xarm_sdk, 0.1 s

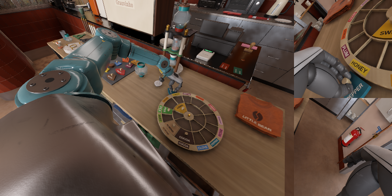R 328 -460 202, 0 0 -100, 94 -34 0, 96, tips 15 -12 123, 21 106 124, 4 106 125. L 549 311 26, 0 0 -100, -76 65 0, 8, tips 15 -35 124, 23 -58 125, 7 -58 125. Base. Head 52 52. Camera 113 59 521, 39 49 -78, 78 -62 0
right.set_servo_cartesian([327.6, -459.6, 202.3, -179.9, 0.1, 70.0])
right.set_gripper_position(850)
right.move_thumb(15.0, -12.0, 123.1)
right.move_index(21.2, 105.6, 124.3)
right.move_middle(4.1, 106.3, 125.3)
left.set_servo_cartesian([549.3, 311.3, 26.4, 180.0, 0.2, -130.2])
left.set_gripper_position(71)
left.move_thumb(15.4, -35.3, 123.6)
left.move_index(23.3, -58.4, 125.0)
left.move_middle(6.7, -58.3, 124.9)
base.move(0.0, 0.0, 0.0)
head.move(51.7, 51.6)

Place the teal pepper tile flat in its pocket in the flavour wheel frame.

left.set_servo_cartesian([551.7, 309.4, 41.1, 180.0, -0.1, -129.7])
left.set_gripper_position(0)
left.move_thumb(15.5, -41.2, 121.8)
left.move_index(22.7, -55.3, 124.0)
left.move_middle(6.5, -56.3, 124.1)
base.move(-0.1, 0.2, 0.0)
